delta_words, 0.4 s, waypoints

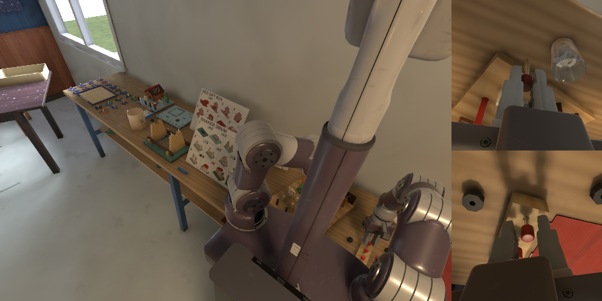R 615 937 488, -4 98 -19, 98 0 -19, 25. L 318 883 492, 8 98 17, -90 0 44, 13. Base. Camera 993, 0 65 76, 100 0 0

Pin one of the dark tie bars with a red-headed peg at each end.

R up 10 close 24 L left 3 up 9 away 3 tipnear 1 ccw 4 tipright 1 close 13 B500500500
